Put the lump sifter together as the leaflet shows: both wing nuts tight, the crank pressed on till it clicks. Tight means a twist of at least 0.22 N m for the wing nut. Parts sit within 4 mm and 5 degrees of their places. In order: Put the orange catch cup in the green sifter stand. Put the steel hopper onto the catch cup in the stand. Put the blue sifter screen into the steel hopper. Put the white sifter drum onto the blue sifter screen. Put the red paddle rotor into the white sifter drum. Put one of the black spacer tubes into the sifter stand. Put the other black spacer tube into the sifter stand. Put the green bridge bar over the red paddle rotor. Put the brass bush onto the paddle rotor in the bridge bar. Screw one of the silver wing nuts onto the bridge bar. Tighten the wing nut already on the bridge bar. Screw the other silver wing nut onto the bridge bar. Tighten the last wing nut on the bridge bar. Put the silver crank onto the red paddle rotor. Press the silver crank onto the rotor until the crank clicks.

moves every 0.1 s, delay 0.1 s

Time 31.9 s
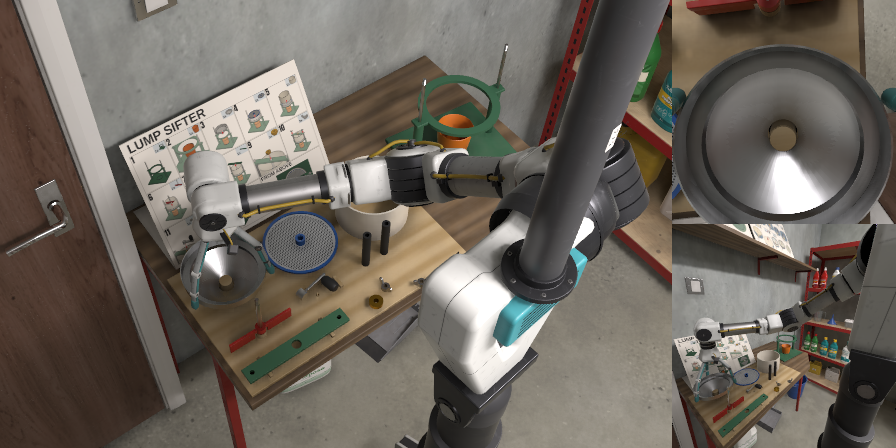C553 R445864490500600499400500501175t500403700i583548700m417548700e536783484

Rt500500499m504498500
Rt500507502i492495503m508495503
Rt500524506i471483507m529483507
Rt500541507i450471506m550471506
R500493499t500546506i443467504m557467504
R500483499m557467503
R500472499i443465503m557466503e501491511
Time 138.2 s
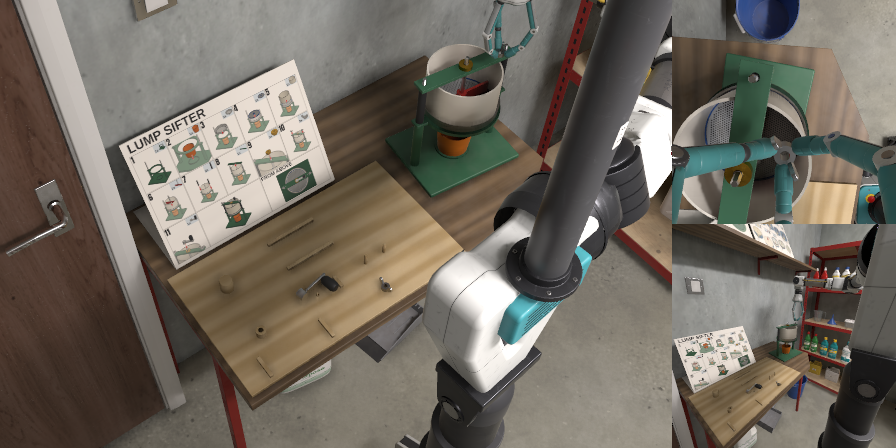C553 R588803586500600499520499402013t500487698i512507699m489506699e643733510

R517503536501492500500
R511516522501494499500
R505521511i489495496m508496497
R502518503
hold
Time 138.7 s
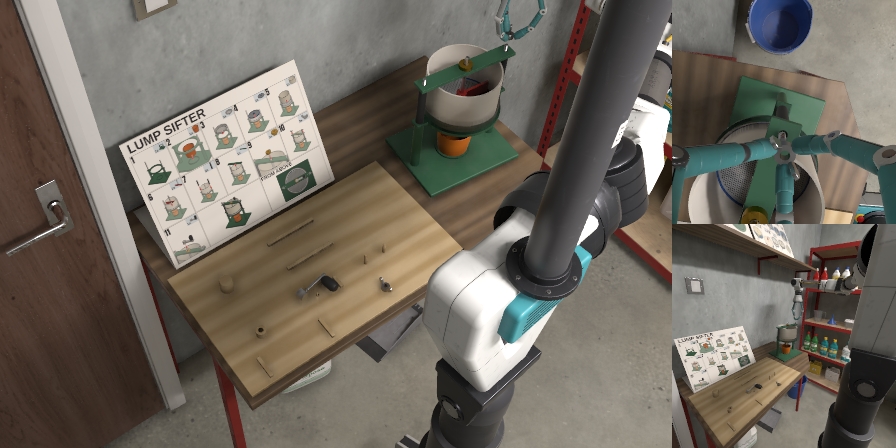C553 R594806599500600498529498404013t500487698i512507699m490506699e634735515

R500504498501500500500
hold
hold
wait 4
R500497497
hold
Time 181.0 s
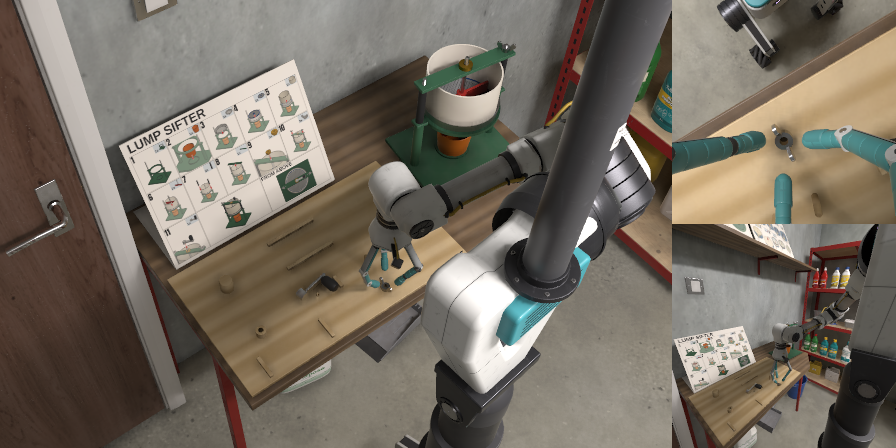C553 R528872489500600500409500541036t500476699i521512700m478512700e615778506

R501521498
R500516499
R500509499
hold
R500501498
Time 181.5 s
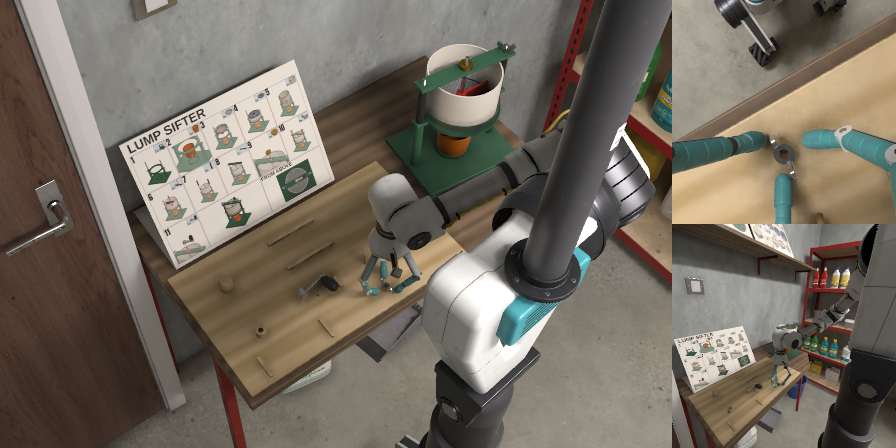C553 R528879489500600500408500540036t500476699i521512700m478512700e614781503

hold
Rm501501500
hold
Rt500505500i495497500m506498500
Rt500511500i490494500m510495500
Rt500504500i498499500m502499500
Rt500505499i493496498m507496498
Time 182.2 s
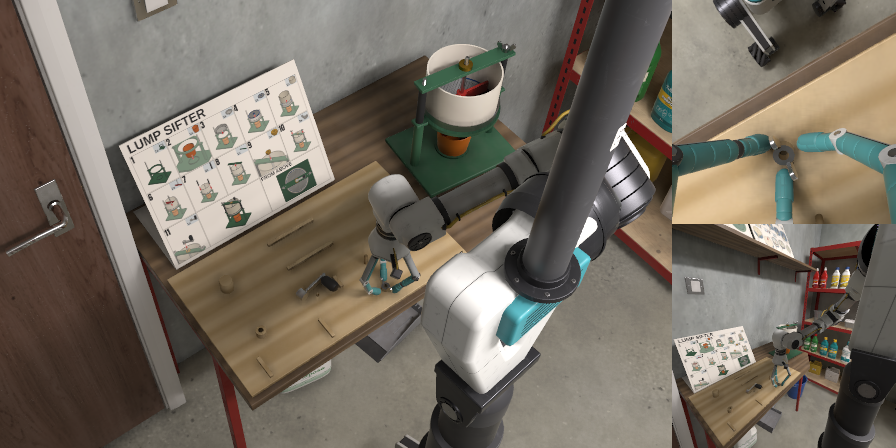C553 R528880489500600500409500540021t500484700i515508700m485509700e614781503

Rt500509497i489494496m512493496
hold
R500493499
R500482499t500506498i491495497
R501467505500494500500
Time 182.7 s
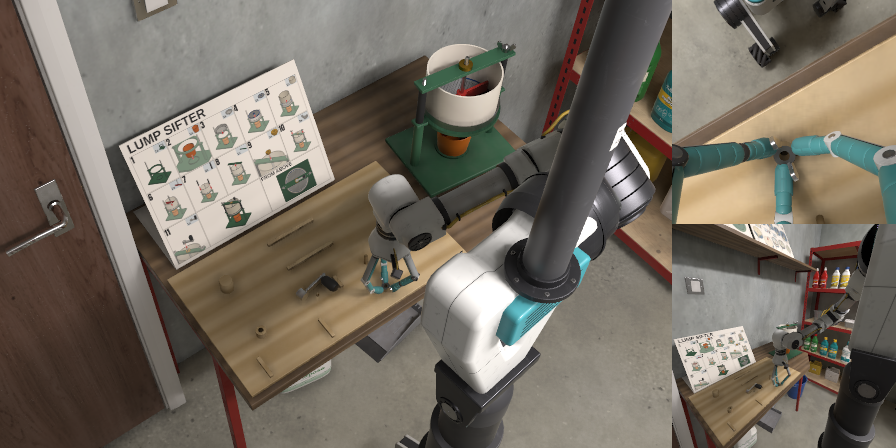C553 R528879489500600500409500540013t500487698i512507698m489506698e614781503

R503454513500484500500
R506447526500472500500e512460523
R509447538500464500500
R511450546500458500500
R512454549500456499500
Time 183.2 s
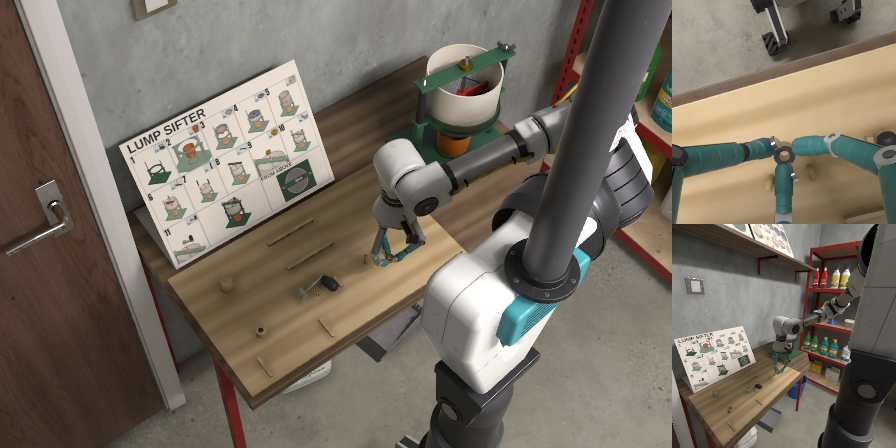C553 R531859500499600501400499505013t500487698i512507698m489506698e620766511

R511456548500454499500
R511458547500454499500
R510460545500454500500
R510461544500454500500
R510461543500454500500
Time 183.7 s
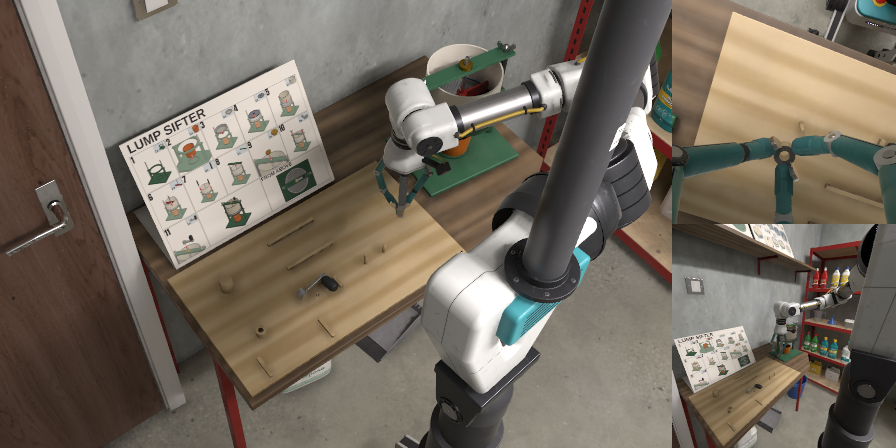C553 R536843520499600500417500444013t500487698i512507698m489506698e625752515

R510462543500454499500
R510462542500454499500
R510462542500454500500
R510461542500454500500t500505499i491494497m509497497e507478502
R510461543500454500500e505480502
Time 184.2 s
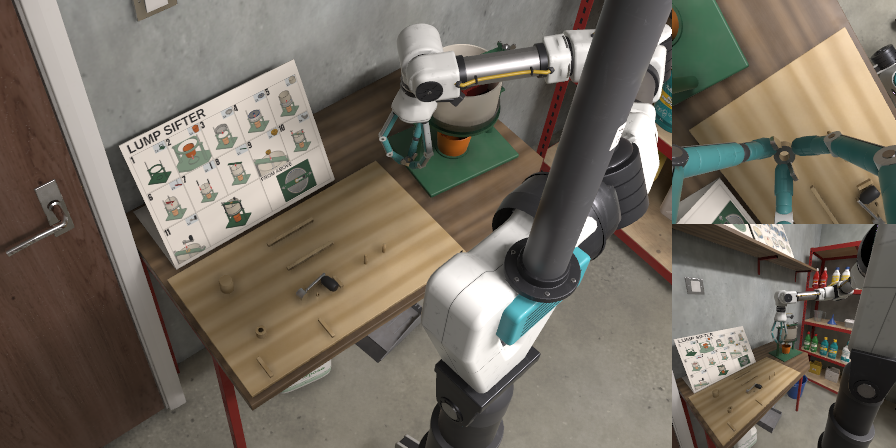C553 R539829536500600499461500408013t500487698i512507698m489506698e628744516

R510460544501454500500e502480503
R510460545501454500500
R511458546501453500500
R512456549500454500500
R512457548500456500500
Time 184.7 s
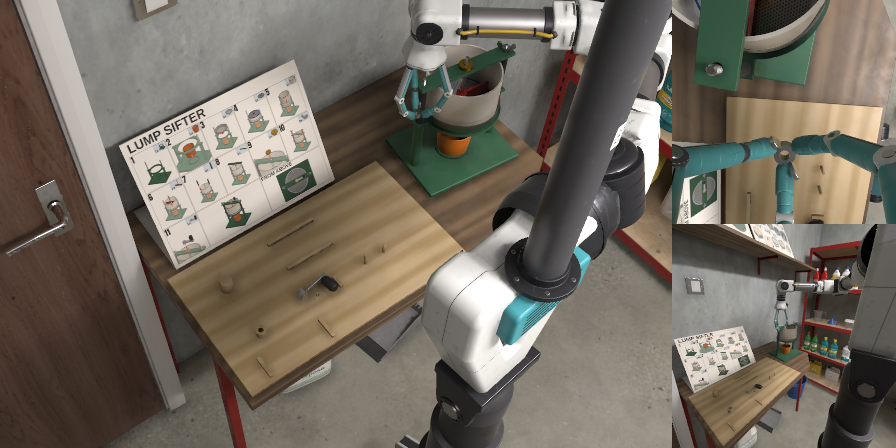C553 R545812557500600500530500405013t500487699i512506699m490507698e628735518

R510460546500461500500
R509472539501468500500
R507490530501475500500i489495496m507496497
R505507519501482500500
R503517509501489500500
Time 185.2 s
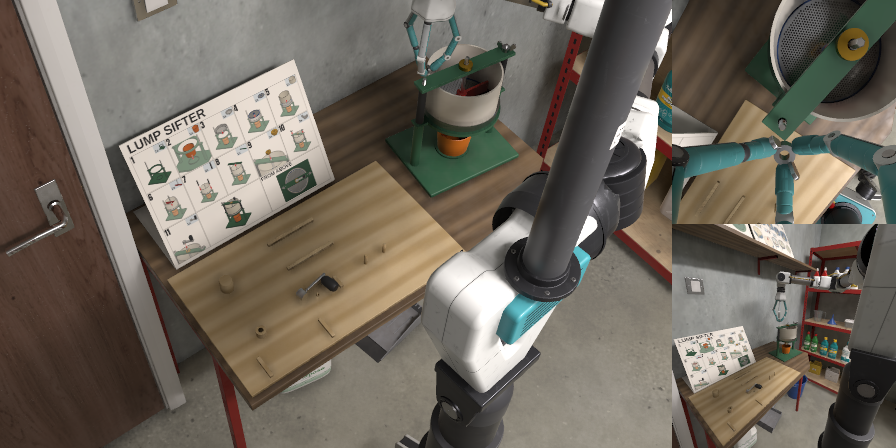C553 R548803572500600499566500425013t500487699i512507699m489506698e625733520

R501517503501494500500
hold
R500504499
hold
hold
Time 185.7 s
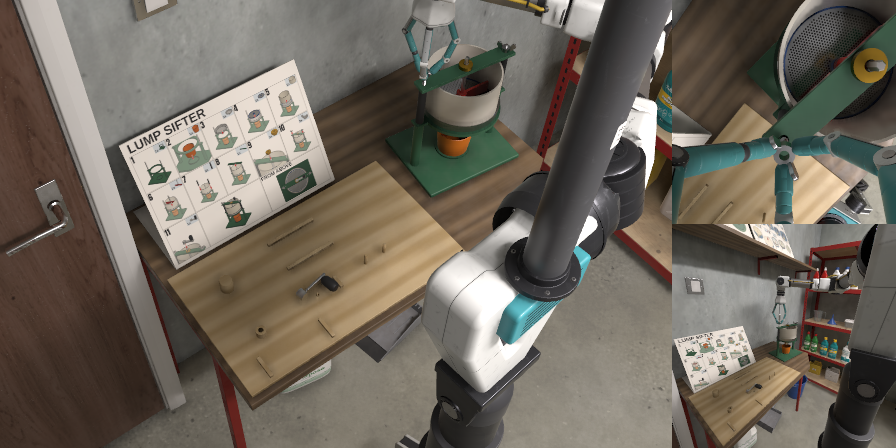C553 R548808574500600500572500431013t500487699i512507699m489506698e624735520

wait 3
R500498497
hold
Ri491494496m508497497
hold
hold
R500499498500498500500
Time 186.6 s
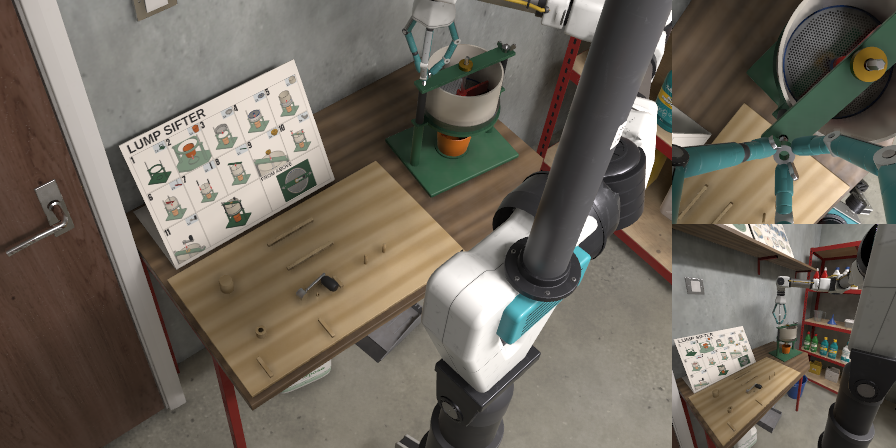C553 R549808573500600500572500430013t500487699i512507698m489506698e624735520

R500500498500497500500
R499500498500496500500
R499501498500496500500
R499501498501496500500
R500501498501496499500
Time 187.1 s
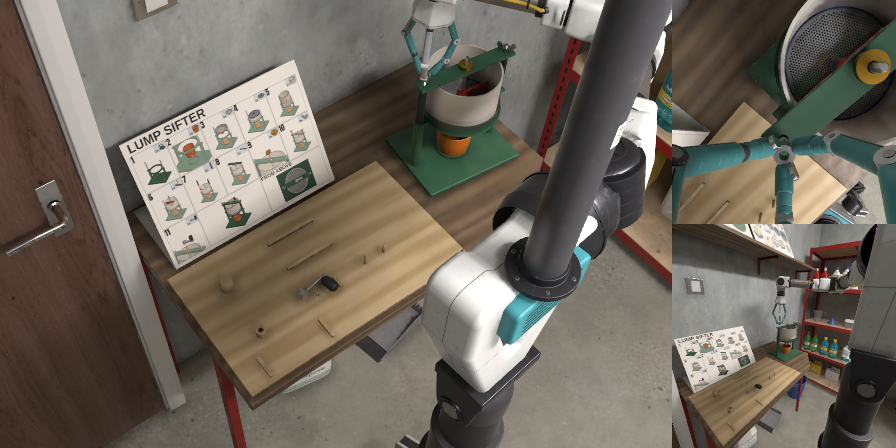C553 R548809573500600500575500434013t500487699i512506698m489506698e624735520

R500502498501496500500
R500503498501496500500
R499505498
R500505498
R500504498
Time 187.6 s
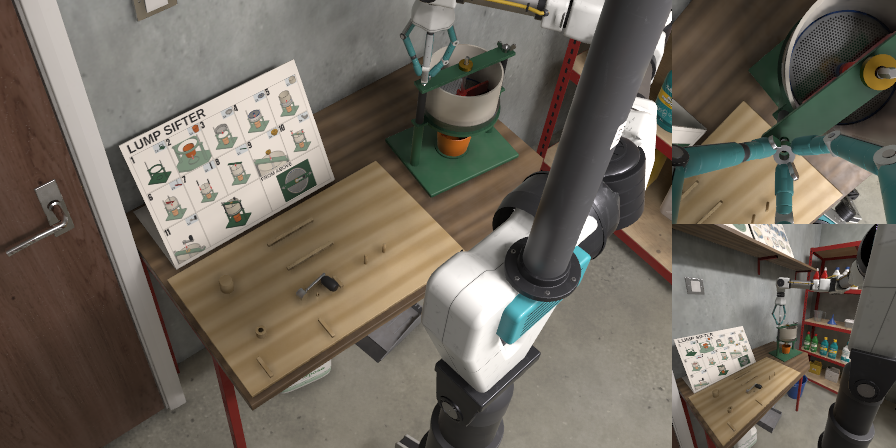C553 R548810573500600501578501437013t500487699i512506698m489506698e624735520

hold
hold
Ri490495497m507497498
hold
hold
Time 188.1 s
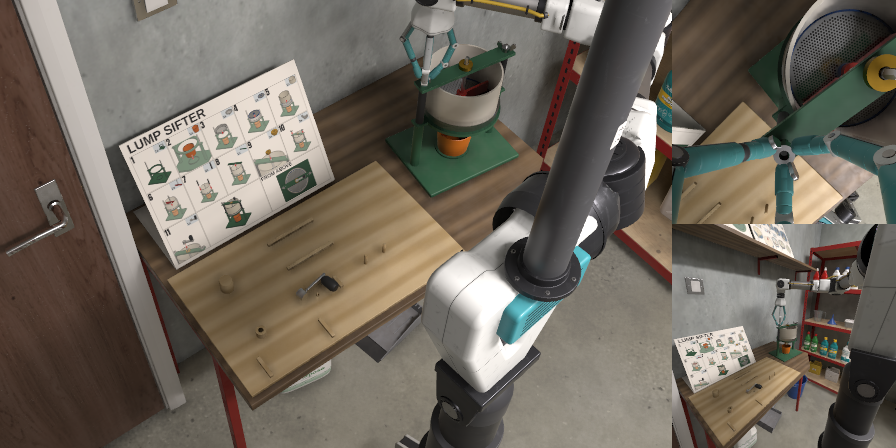C553 R548812573500600501578501438013t500487699i512507698m489506698e624736520

R500501498
R500504498501504500500
R500505498501524500500
R499503498501547500500e499501500
R499500498500566500500
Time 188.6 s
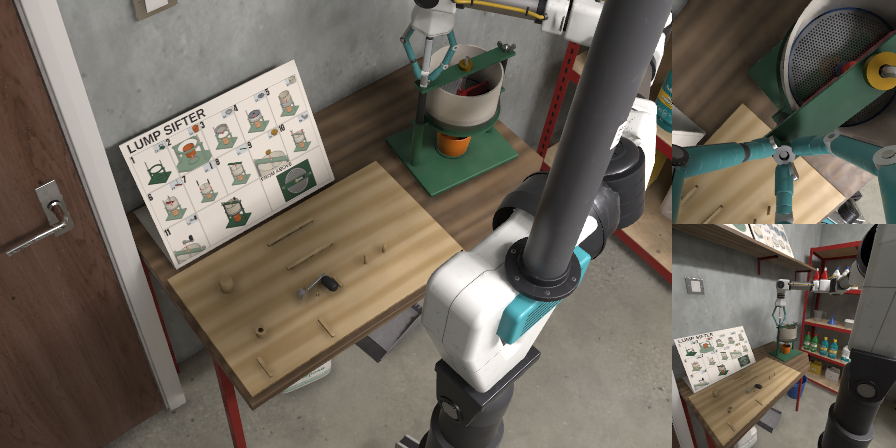C553 R548813573500600502574501433013t500487699i512507699m489506698e624736519

R500499499500574500500
R500499499500576500500t500503498i492497497m502499499
R500499499500577500500
R501498499500577499500t501503499m502498499e496502501
R501498499500578499500i493497498
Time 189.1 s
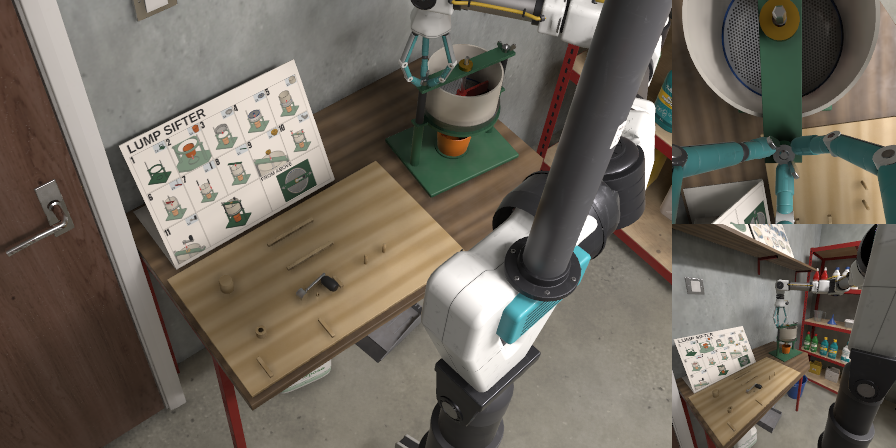C553 R548813573501600501486501401014t500486698i512506699m490507698e623737520

R501498499500578499500
R500498498500578500500t500504499i493496498m505498499
R501499498500577500500t500505499i492495497m506498498e499501500
R501499498500577500500t500504499m505498499
R501498498500577500500m506497498
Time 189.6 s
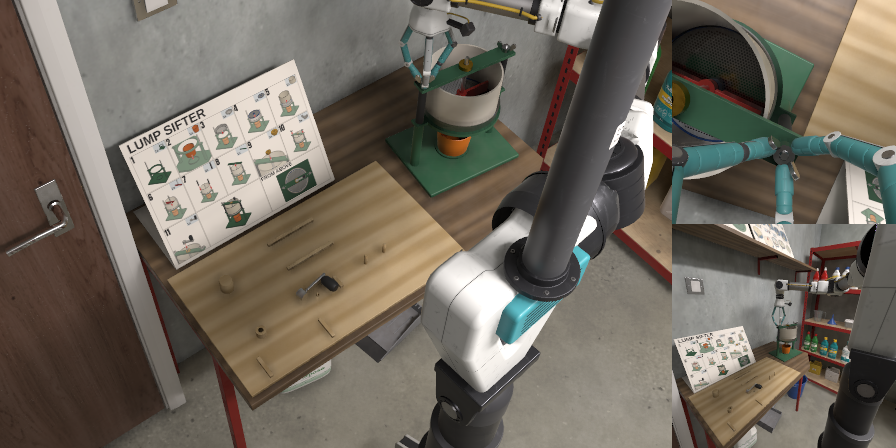C553 R548813574502600499403501476014t500487699i512507699m489507698e622738520

R501499497500578500500t501505498i490494496m507496497
R501499497500578500500
R501499497500578500500
R500498497500577500500e502501499
R500498497500577500500
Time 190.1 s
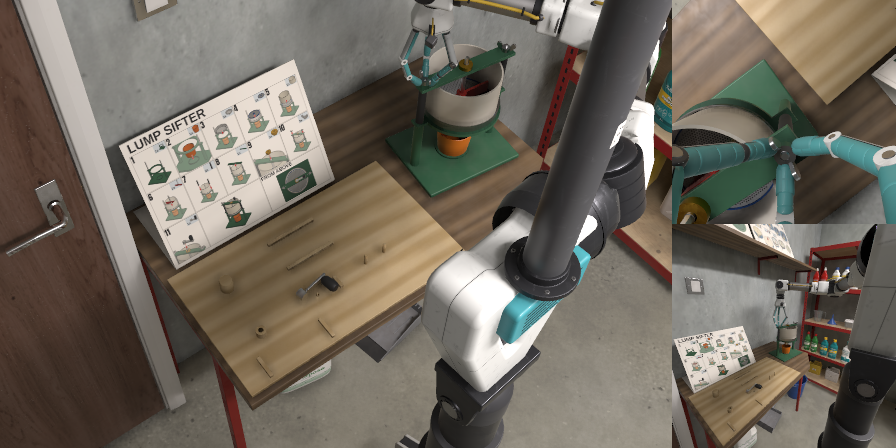C553 R549813574500600498434501575013t500487698i512507699m490507698e623740519

R500498497500577500500
R500498497500578500500
R499498497500578500500
R499498497500578500500t501504499i492495497m504496499e501501500
R499498497500577500500t501503499i493496497m503496499
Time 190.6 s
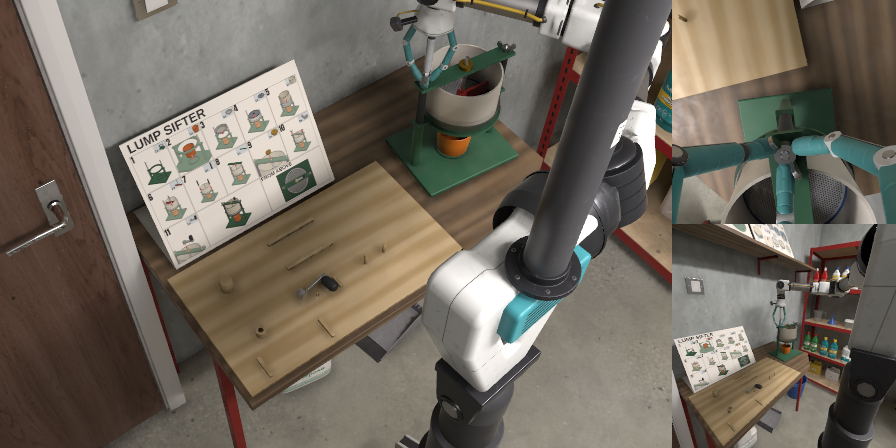C553 R549814573498600499535502594013t500487698i512507699m490507698e624740519

R499498497500577500500i492495497
R499498498500578500500m502496499
R499498498500574500500i491495497m504496499
R499498498500554500500i492496497m502497499
hold
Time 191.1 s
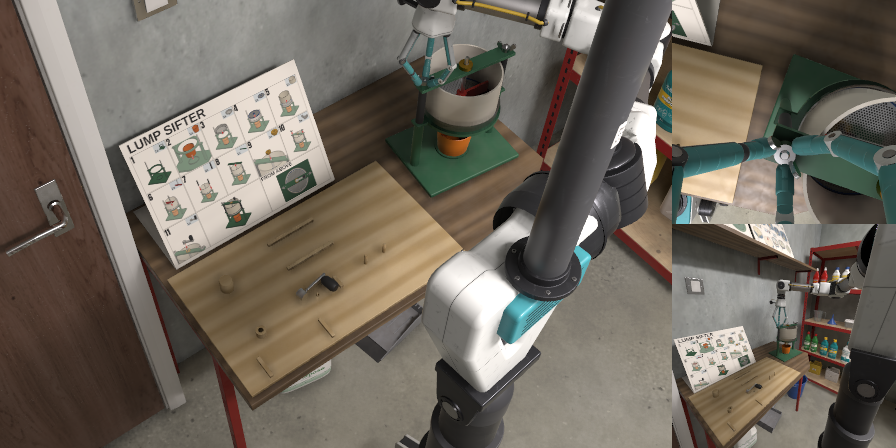C553 R549813573498600501597501524014t500487698i512507699m490507698e625741519

hold
hold
hold
hold
R500493498t500501500i496498499m501498500
R500487498500499500500t500499500i500500501m500500501
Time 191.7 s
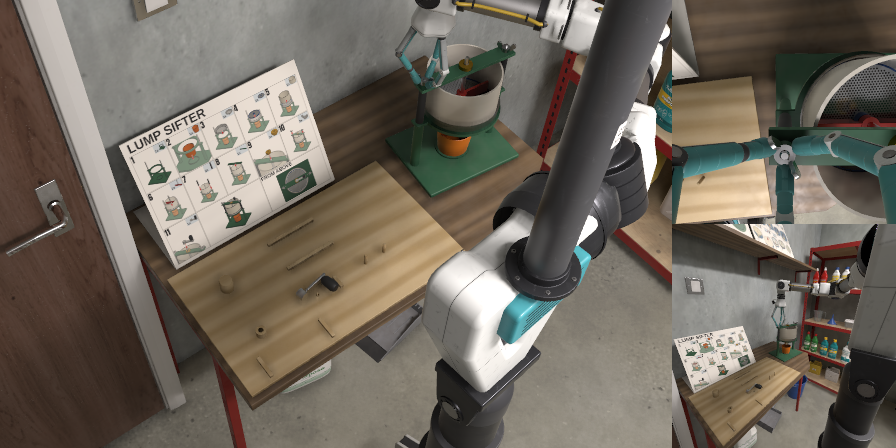C553 R548813573499600501600501499014t500486699i512507699m490507699e624742518

R500481498500490499500i501500500m499501500e499491502
R499479499499478498500t500499499i501500499m499501499
R500486499499458498500t500498500i502501499m498501499
R500492500499442499500i502501500m497502500
R500497500500430500500t500498501i502501501m497501501
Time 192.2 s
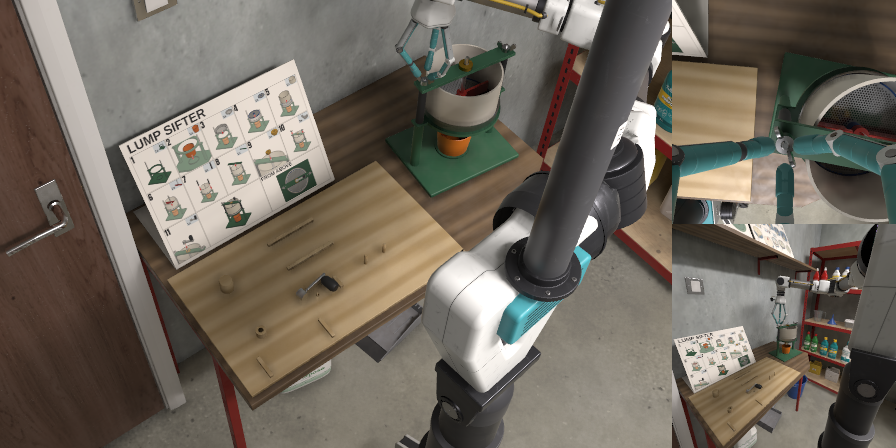C553 R548808573500600500596500527018t500484698i514508698m488508698e623739519

R499498500500426500500t500498501i502501501m497501501
R498498499500424500500t500498501
R498499499500423500500e499495501
R498499498500423500500t500499500
R498498497500423501500m499500500
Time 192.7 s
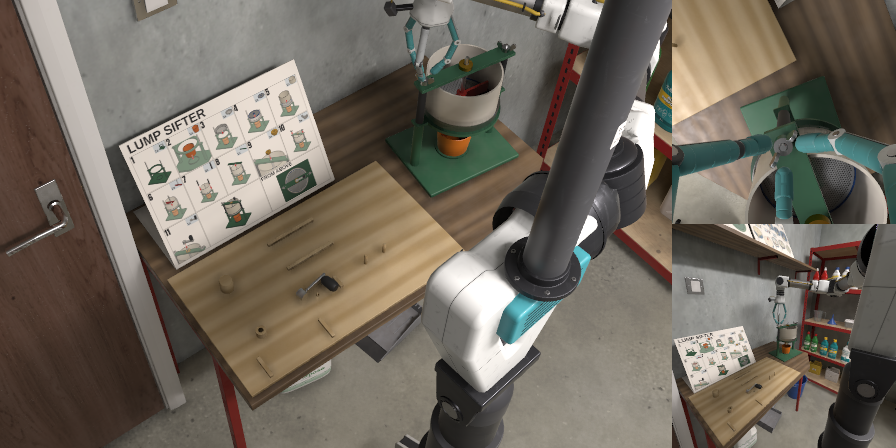C553 R548808574500600500515500599023t500482700i516509699m485509699e623738520

R498498496500423501500
R498498496500423500500
R499499495500423500500
R499499495500423500500
R500499494500423500500e502496500
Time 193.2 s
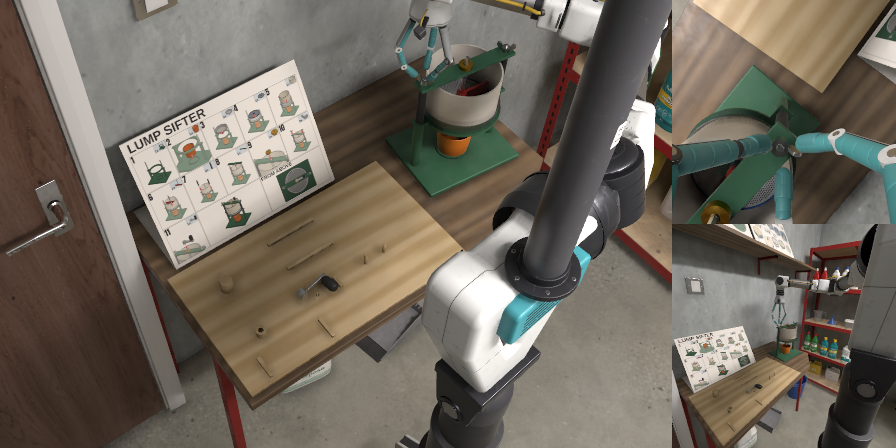C553 R547808573500600500420500560024t500481699i516509699m484509699e623738520

R502498494500423500500
R503498495500423500500
R504498495500424500500
R505499496500424500500
R505500497500427500500
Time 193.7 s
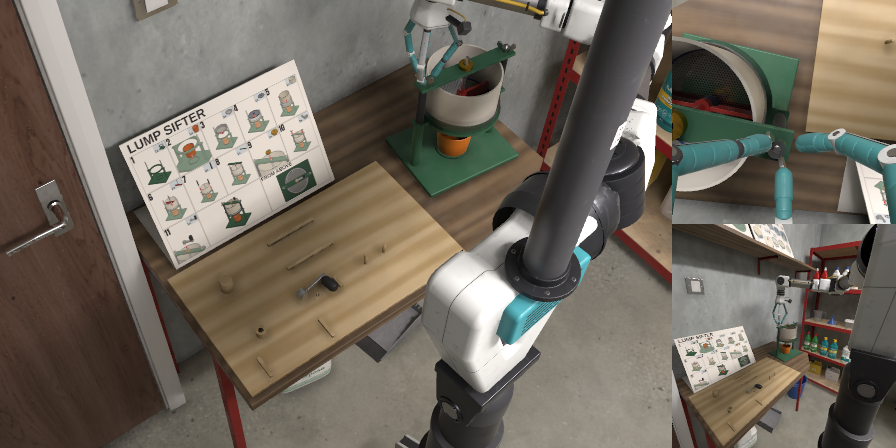C553 R548807571500600500405500469024t500481699i516509699m484509699e624736520

R504506498500447501500
R501512498500474501500
R499513498500511500500e499503500
R496509498501541500500e497502501
R495504498501561499500e496502501
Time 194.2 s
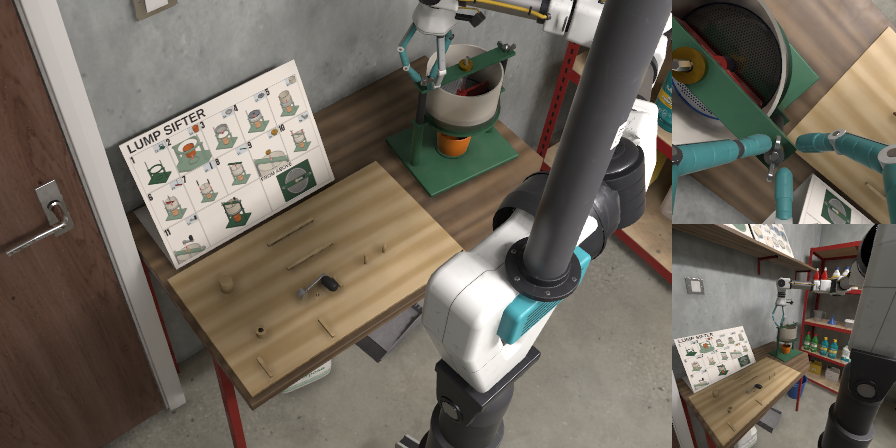C553 R549812571500600499424500435024t500481699i516509699m484509699e625737519

R494500499501570500500e494503502
R495499500500572500500e495504501
R495499501500573500500e493504502
R496499502500573500500m498499501e495504501
R496499502500573500500e495504501
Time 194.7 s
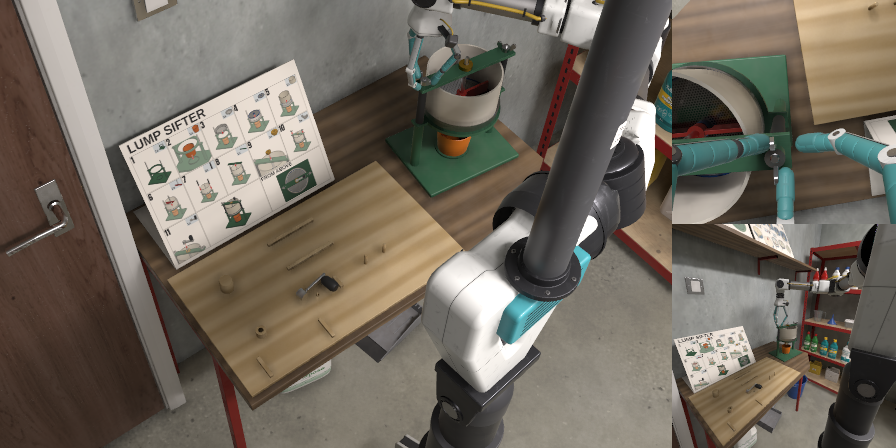C553 R547812572500600500404500529024t500481699i516509699m485510699e623738520

R498499503500573500500t500501500e495504501
R499499503500573500500
R500499504500573500500m498498500
R501499504500573500500
R502499503500573500500
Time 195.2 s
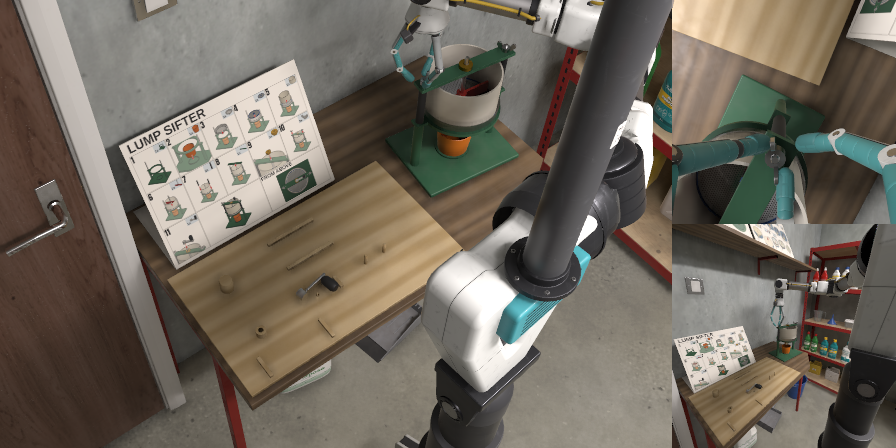C553 R546812574500600500474500597024t500481700i516509699m484510700e621740520

R503498503500573500500m497497500e500500500
R504498502500573500500t500501500
R505498501500573500500
R506499500501573500500t500500499
R506499499501573500500t500499500
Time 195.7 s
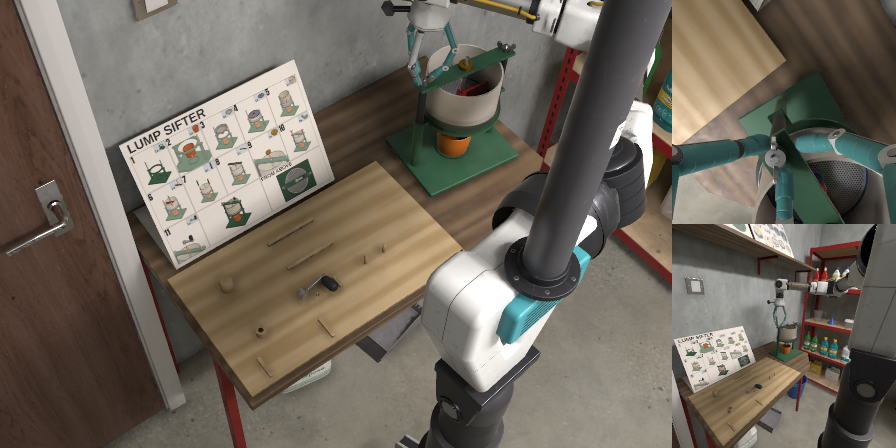C553 R548812576500600500569500573024t500481699i516509699m484510699e622741520

R506498497500573500500
R505498496500569500500
R503498497500550500500t500501500
R501499497500528499500m496498501
hold
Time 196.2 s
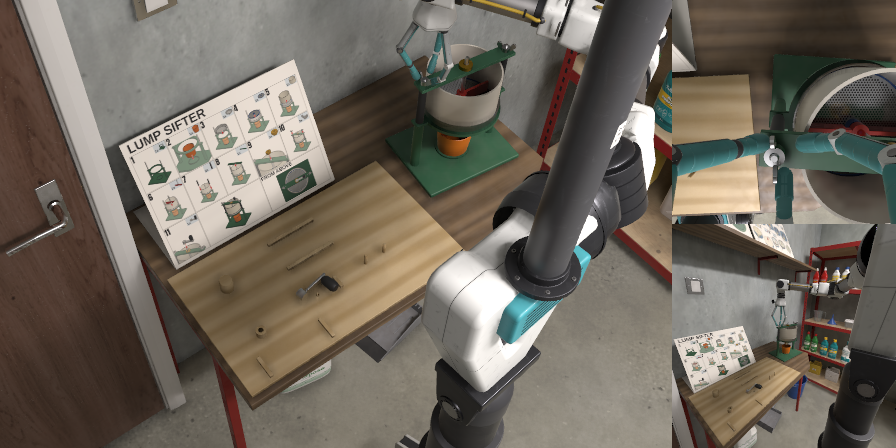C553 R550812575500600500600500501024t500480700i516509699m484509699e623742519

hold
R500498498500501500500
R500498498
Rm496499500
R499495498500488500500e499497501
R497490499500466500500e498493502
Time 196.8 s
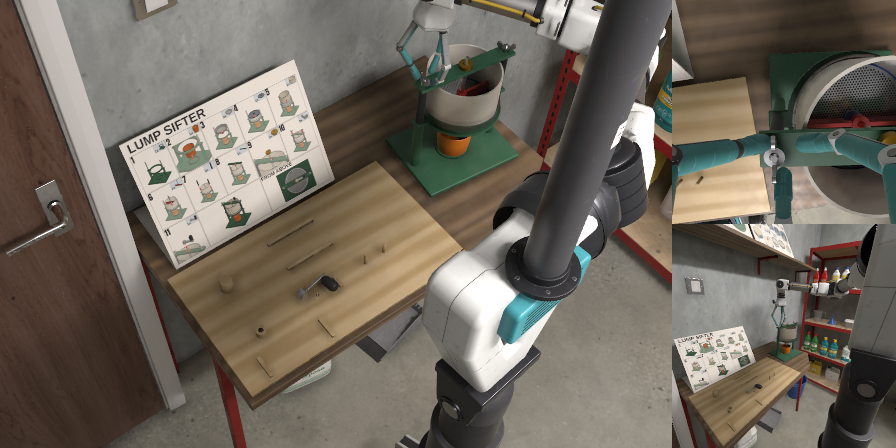C553 R550812575500600500600500496024t500481700i516509699m484509699e623742519

R495486499500446500500
R494486498500434500500
R494488496500429501500m502501500
R495493495500428501500m503502500
R497495494500427501500
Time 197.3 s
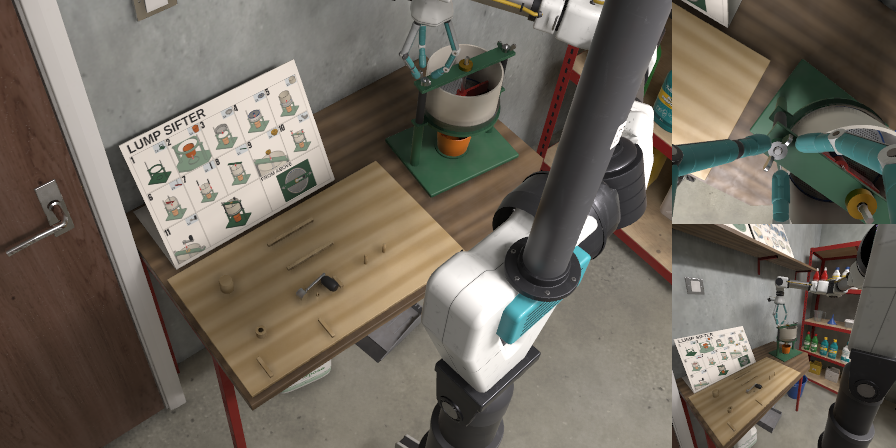C553 R548808575500600500567500574025t500481700i516509699m482509700e622740520

R498498493500427500500e501496500
R499498493501427500500e503495500
R500499493501427500500e503495500
R502498493500427500500
R503498494500427500500
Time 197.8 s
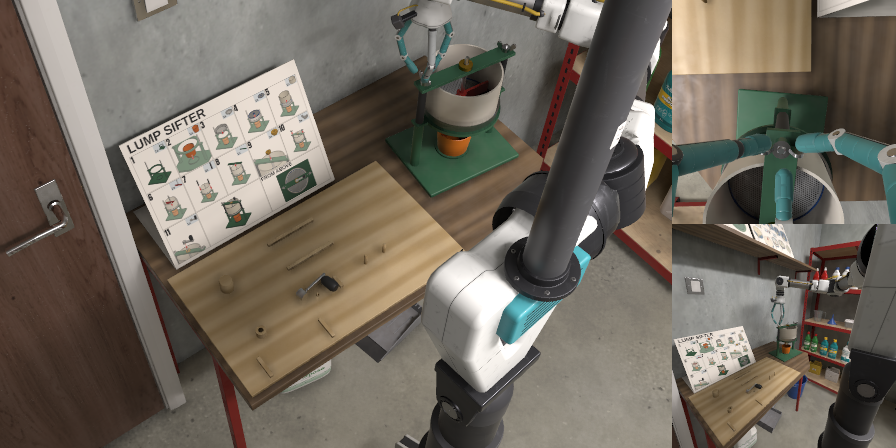C553 R547808573500600500472500596025t500481700i516509699m483510699e623738520

R504498495500427500500
R505499497500428500500
R505499499500428500500
R505498500500428500500e502496500
R504498501500427500500e502495500
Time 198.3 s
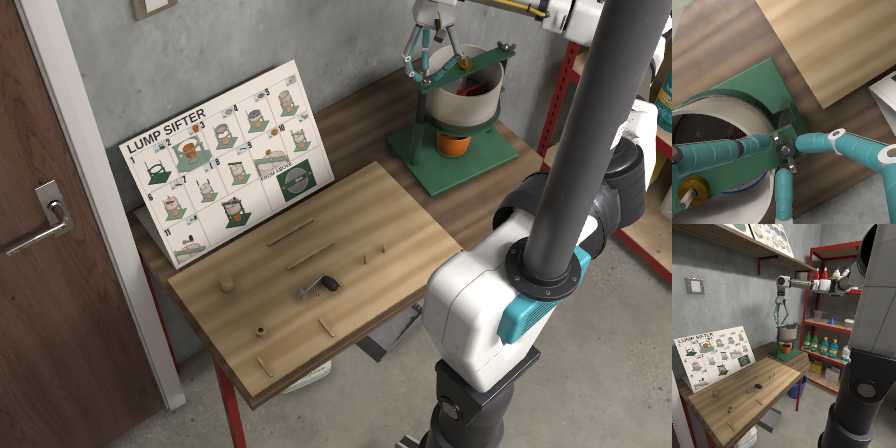C553 R549808572500600500407500536025t500481700i516509699m483510699e625738519

R503498502500427500500
R502499503500427500500
R500499504500427500500
R498498505500427500500
R497498504501427500500
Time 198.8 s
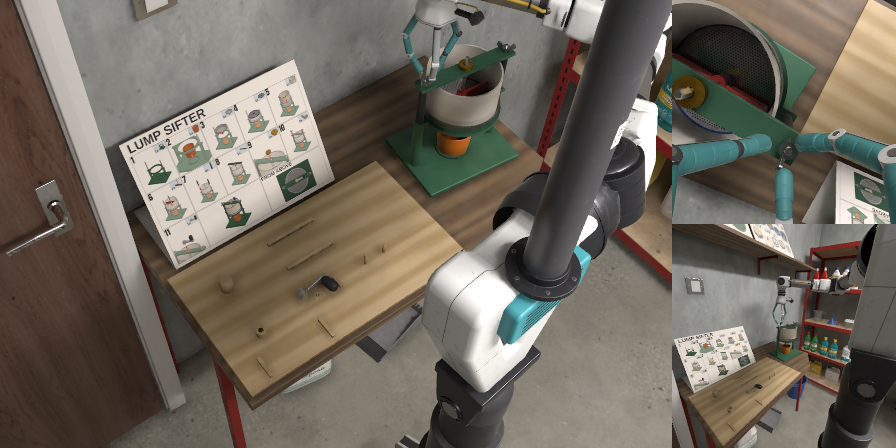C553 R550808574500600499427500432025t500481700i516509699m483510699e624736520

R497502503501439500500e495499502
R498510501501461500500
R500514499500494500500
R502512497500528500500
R503506496500553500500
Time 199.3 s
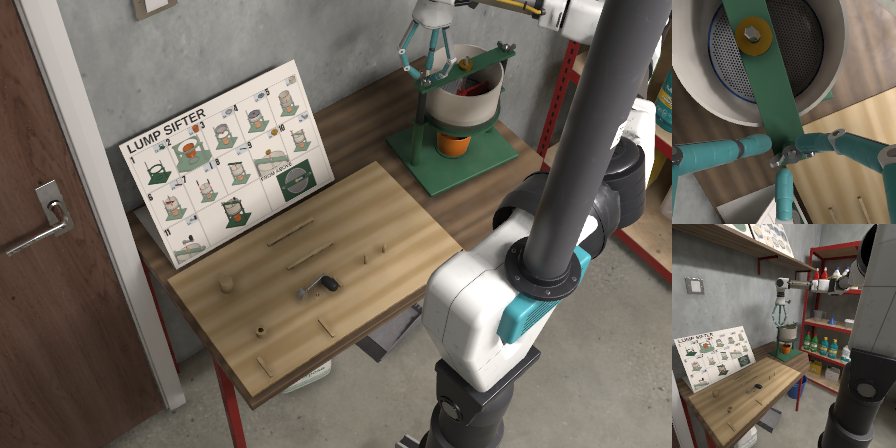C553 R549811576500600500467500406025t500481700i516509699m483510699e623737520

R504501495501567500500
R504499494500572500500
R503499493500573500500i500503500e505501498
R501499493500573500500m501498500e505499498
R500499492500573500500
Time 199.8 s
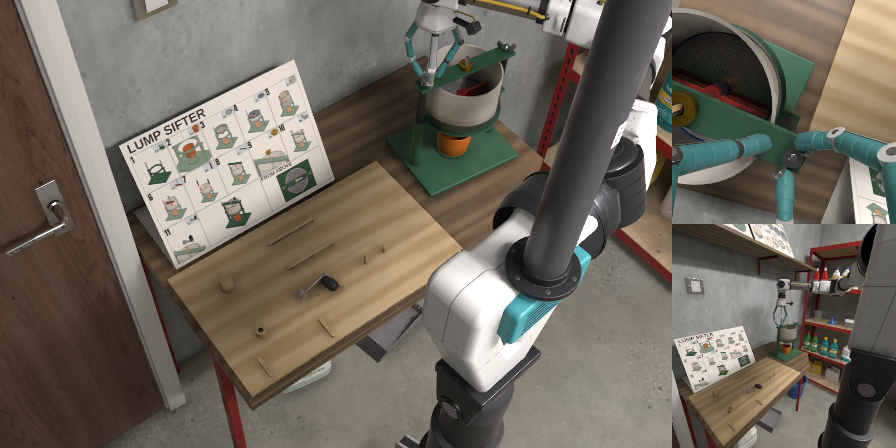C553 R551812574500600500402500479026t500481700i517508699m483511700e625738519

R499499492500574500500i500503501
R498499493500574500500i499503501
R497499494500574500500i499504501m502497499
R496499494500573500500
R495499495500573500500e497502501
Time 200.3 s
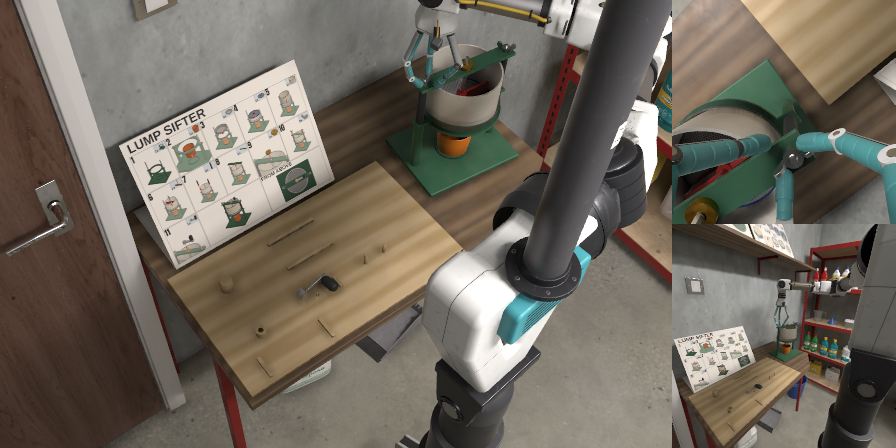C553 R550812572500600500425500566025t500481700i516510700m483510700e626739519

R495499496500573500500e497501501
R495499497500574500500i500502500
R495499498500574500500
R495499499500574500500
R495499500500573500500
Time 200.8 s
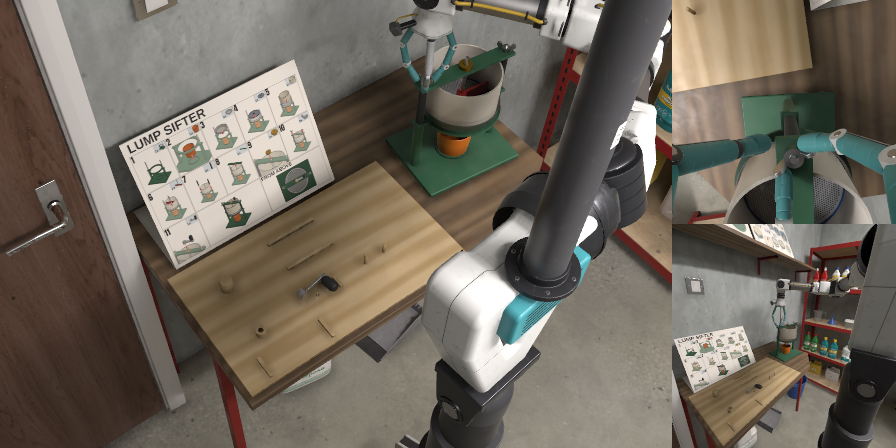C553 R548812571500600500517500599025t500481700i517510700m484510699e624740519

R495499501500573500500e495503501
R496498502500573500500i498501500m501498500
R497498503500574500500i498501499
R498498504500574500500
R499499503500561500500
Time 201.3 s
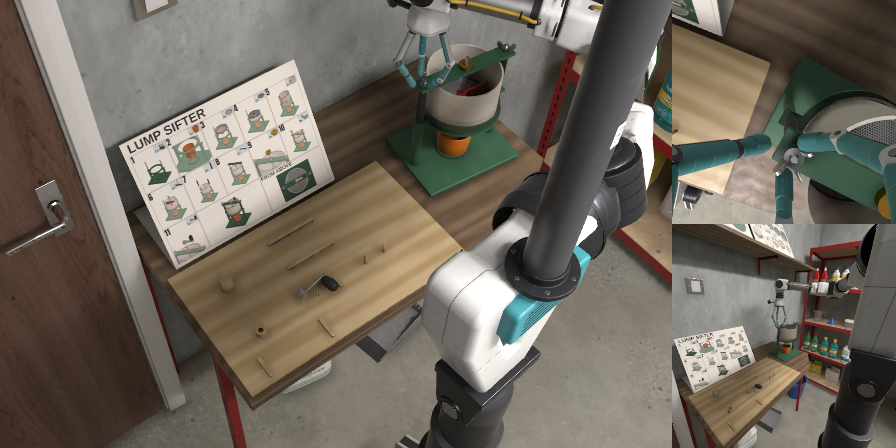C553 R546812573500600500596500527025t500481700i517510699m484509699e622742519

R500499501500539500500
Ri498501500m500499500
R500498498
hold
hold
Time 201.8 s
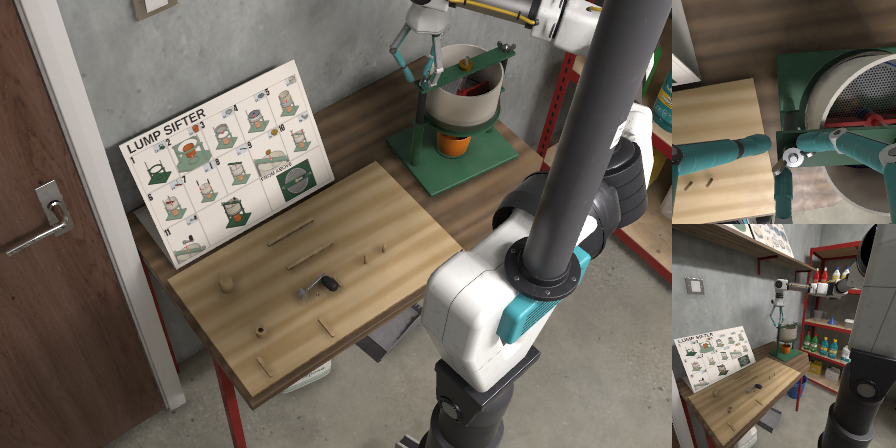C553 R546812574500600499600500493025t500481700i517509699m484509700e621743519

R500493496501478500500
R500488495501455500500i497502500e504492500
R502485494501436500500m499500500
R504486494500430500500i500499500m500501500
R505490495500428500500
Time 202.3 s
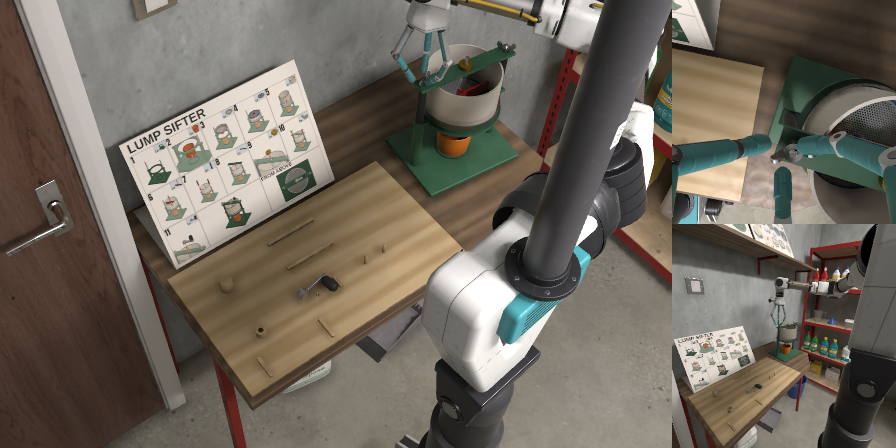C553 R546809573500600500592500540024t500481700i514511699m484508700e622741520

R506494496500428500500i502499500m500501500
R506497498500427500500
R505498499500427500500i501500500e505494499
R505499501500427500500
R504498502500427500500
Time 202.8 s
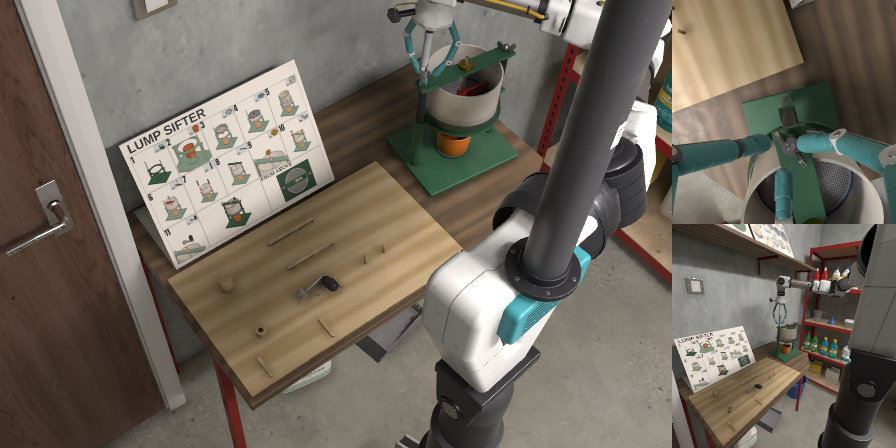C553 R549808572500600500515500599025t500481700i516510699m484509700e624739519

R503498503500427500500
R501499503500427500500
R499499503500427500500
R497499503500427500500
R496498502500427500500e495497502
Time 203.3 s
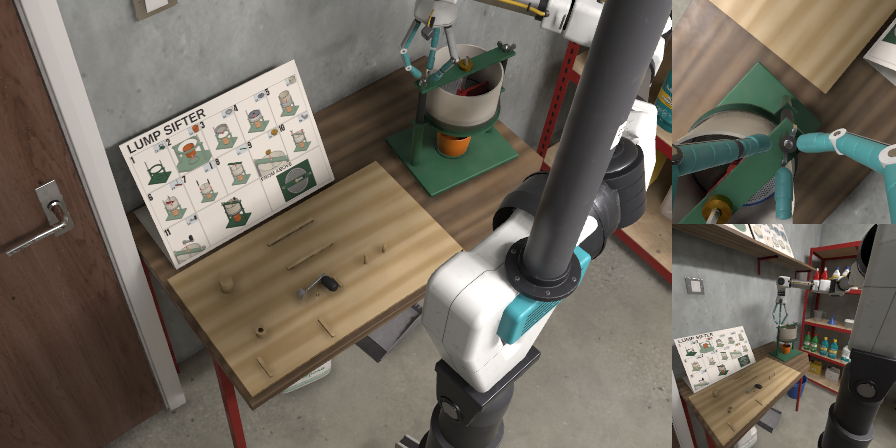C553 R549808574500600500417500556025t500481700i516510699m484509700e624738519

R496498501501427500500
R495498499501427500500
R495498498501427500500
R494498497500427500500
R494498495500427500500
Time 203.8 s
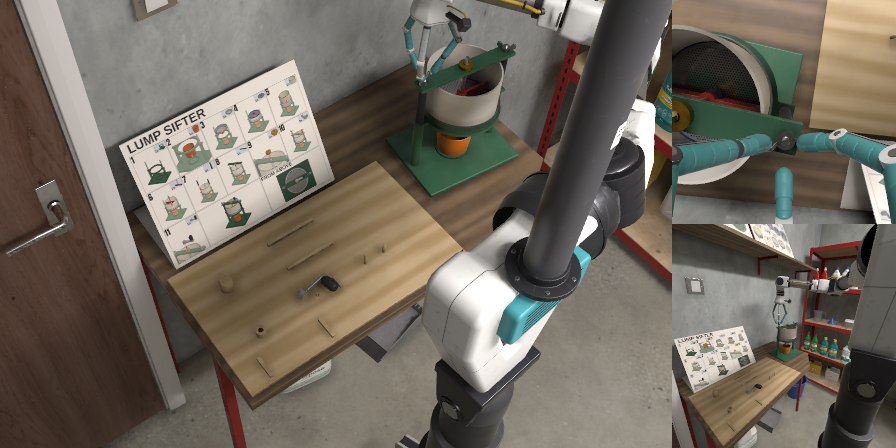C553 R548808575500600500409500459025t500481700i516510699m484509700e622737520

R495499493500427500500e500497500
R497500493500431500500
R499506494501450500500
R499513496500476500500
R500513499500514500500
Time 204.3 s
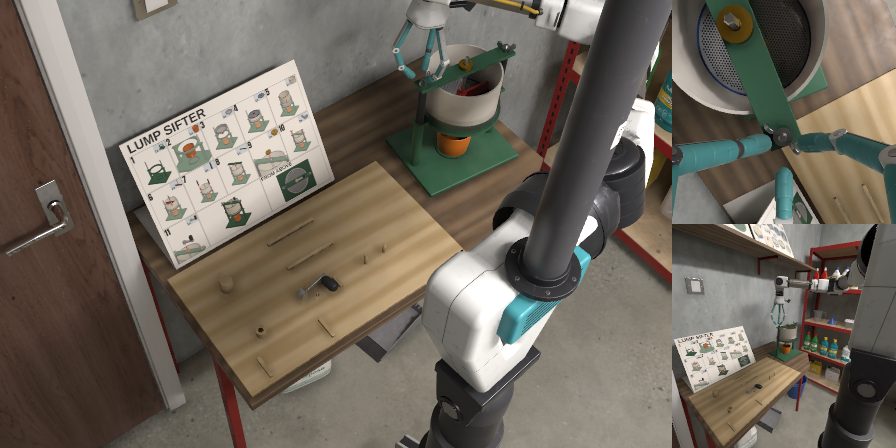C553 R546810573500600500468500405025t500481700i516510699m484509700e622737520

R500509502500546500500
R501503504500567500500
R502500504500576500500
R504500503500579500500e500501500
R505499502500580500500
